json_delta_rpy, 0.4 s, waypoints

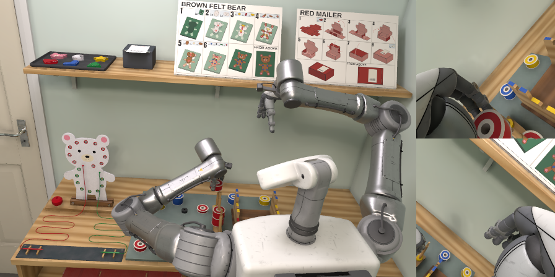R 554 -37 562, 0 0 -100, 100 0 0, 104, tips 9 -10 133, 25 112 135, 7 113 135, -11 113 131. L 631 102 247, 0 0 -100, -90 44 0, 48, tips 13 -18 134, 25 -82 136, 7 -82 135, -11 -47 60. Base. Camera -537 326 1058, 88 -13 -46, -11 -99 7

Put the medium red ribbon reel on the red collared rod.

{"right": {"position": {"x": 0.1, "y": -0.5, "z": 0.0}, "rotation": {"roll": -0.1, "pitch": 0.0, "yaw": 0.0}}, "left": {"position": {"x": -9.2, "y": -20.4, "z": -3.2}, "rotation": {"roll": -0.1, "pitch": 0.2, "yaw": 0.0}, "grip": 0.32, "thumb": {"thumb_x": 0.5, "thumb_y": -11.9, "thumb_z": -1.6}, "index": {"index_x": -0.5, "index_y": 4.8, "index_z": -0.8}, "middle": {"middle_x": 0.0, "middle_y": 4.8, "middle_z": -1.5}, "ring": {"ring_x": 0.0, "ring_y": 0.5, "ring_z": 0.3}}, "base": {"forward": 0.0, "left": 0.2, "turn_left": 0.0}}
